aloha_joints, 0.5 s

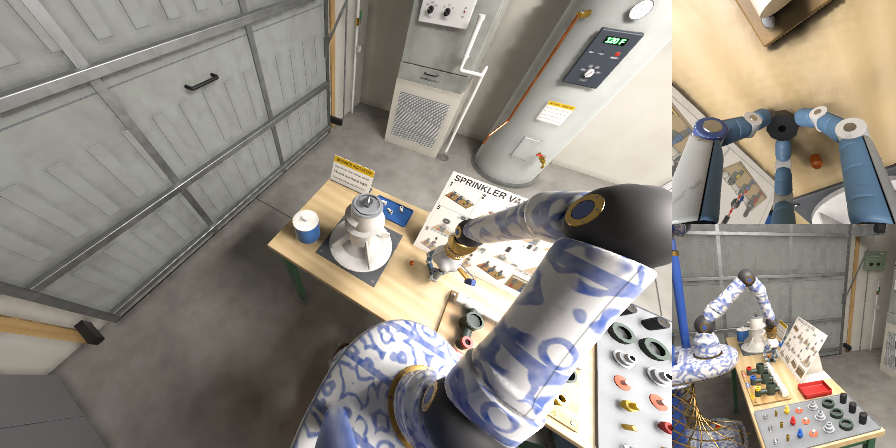R joints 4 38 16 119 -22 25 -90, 449 66 743, -1 1 -100, -48 88 1, 28, tips 0 -23 146, 19 10 146, -19 10 146. Torso joints 470. Base. Camera 1 190 1484, 48 31 -82, 54 -84 0
[0.070, 0.671, 0.275, 2.079, -0.381, 0.444, -1.573, 0.20, 0.000, -0.023, 0.146, 0.019, 0.010, 0.146, -0.019, 0.010, 0.146, 0.470, 0.000, 0.000, 0.000]

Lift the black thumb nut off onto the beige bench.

[0.060, 0.682, 0.264, 2.080, -0.389, 0.428, -1.564, 0.24, 0.000, -0.026, 0.146, 0.022, 0.011, 0.147, -0.022, 0.012, 0.146, 0.470, 0.000, 0.000, 0.000]
